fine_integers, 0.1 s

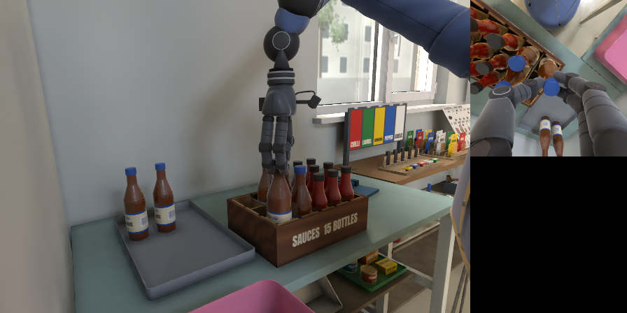R 510 11 231, 1 3 -100, -8 100 3, 13, tips 0 -18 175, 15 17 177, -15 19 177. Base. Camera 261 600 387, 52 -83 -21, -85 -52 -4
50969,1110,23077,-1273,31272,463,1290,0,-1778,17516,1517,1669,17746,-1517,1857,17742,0,0,0

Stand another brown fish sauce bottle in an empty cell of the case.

50988,1054,21589,-1263,31254,499,9,0,533,16431,1517,-163,17005,-1517,-153,16910,4,1,0
